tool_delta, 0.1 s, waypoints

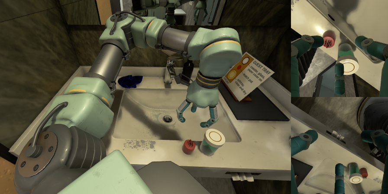R 459 281 55, 1 100 0, -100 1 -6, 79, tips 0 -48 147, 41 23 146, -41 24 147. L 167 355 287, 0 100 0, 30 0 95, 59, tips 0 38 147, 33 -19 146, -32 -19 147. Base. Head 48 42. Camera 496, 0 67 74, 100 0 0

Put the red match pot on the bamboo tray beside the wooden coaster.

R500500500499501501501t500500500i500500500m500501500 L490458513501500508501t500501500i501499500m499500501 B500500500 E498500
